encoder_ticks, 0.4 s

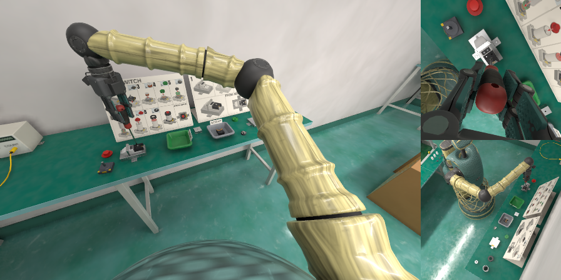R joints 108 0 98 82 -73 -100 -151, 641 279 214, 0 0 -100, 82 -57 1, 31. Torso joints 440. Head -6 41. Camera 133 -9 497, 75 -8 -66, -10 -99 0
3277,2049,3161,2984,1216,910,336,31,440,1980,2515

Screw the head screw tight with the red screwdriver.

3312,2052,3110,2983,1259,950,866,0,439,1982,2515
